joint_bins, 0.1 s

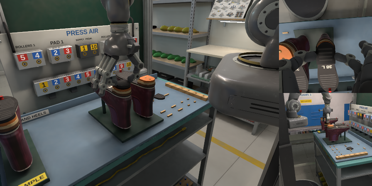R joints 4 19 12 126 -14 43 -66, 475 53 236, -2 3 -100, 45 90 2, 44, tips 0 -34 159, 30 95 176, 0 33 161, -30 95 176. Torso joints 849. Base. Camera 108 547 479, 47 -78 -42, -86 -51 -2

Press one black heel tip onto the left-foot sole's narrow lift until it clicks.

128 128 128 128 128 127 129 48 128 128 128 128 128 128 128 128 128 128 128 128 128 128 128 128
